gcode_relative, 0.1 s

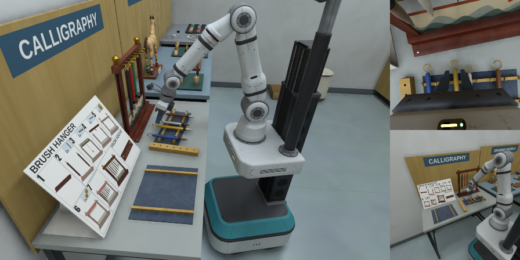R 509 -73 59, 31 -11 -95, -34 -94 0, 26. Base. Camera 507 957 687, -14 -82 -56, -99 16 2

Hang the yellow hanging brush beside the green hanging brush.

G91 G1 X0.0 Y0.0 Z-2.7
